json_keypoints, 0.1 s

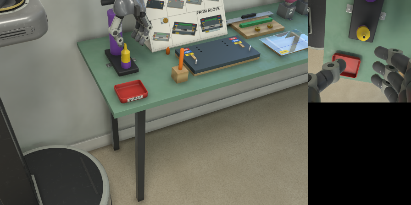R 453 -4 178, 0 -1 -100, 100 9 0, 50, tips 0 -38 176, 30 35 178, 0 35 178, -30 35 178. Base. Camera 27 -953 792, 37 65 -67, 88 -47 3
{"arm": {"points": [453.4, -2.8, 298.1, 418.3, -6.8, 178.3, 487.5, -0.5, 177.9], "thumb": [0.0, -37.7, 176.2], "index": [30.3, 35.2, 177.8], "middle": [0.0, 35.2, 177.8], "ring": [-30.3, 35.2, 177.8]}, "base": [0.0, 0.0, 0.000]}

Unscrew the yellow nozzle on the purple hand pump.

{"arm": {"points": [458.0, 33.8, 298.0, 425.2, 21.7, 178.0, 491.0, 45.9, 178.0], "thumb": [0.0, -37.6, 176.3], "index": [30.3, 35.5, 177.8], "middle": [0.0, 35.5, 177.9], "ring": [-30.3, 35.5, 177.9]}}
